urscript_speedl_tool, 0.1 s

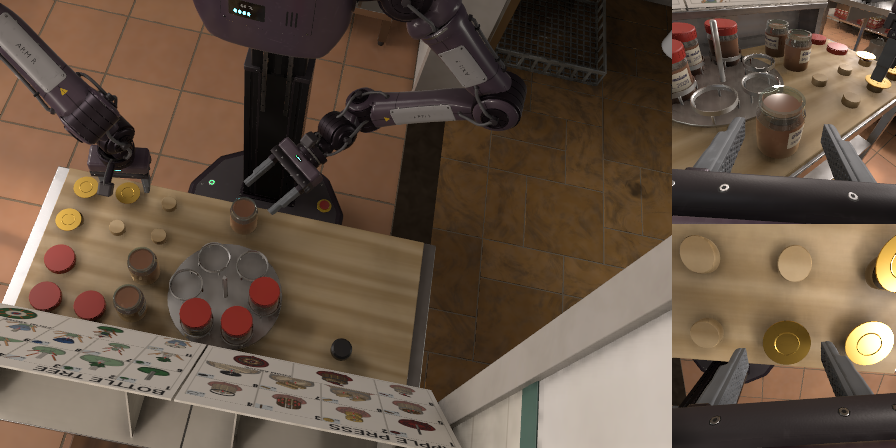R -272 1284 676, 0 100 0, -100 0 -1, 68. L 8 1264 663, -72 34 -60, -64 -1 77, 72. Base. Camera 2227, 12 90 43, 99 -13 0

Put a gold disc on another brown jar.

speedl(in_tool([0.006, 0.012, 0.053, 0.00, 0.00, 0.00]), a=5) # right
rq_move(96) # right
speedl(in_tool([-0.045, -0.008, 0.114, 0.00, 0.00, 0.00]), a=5) # left
rq_move(89) # left
set_base([0.000, 0.000, 0.00])
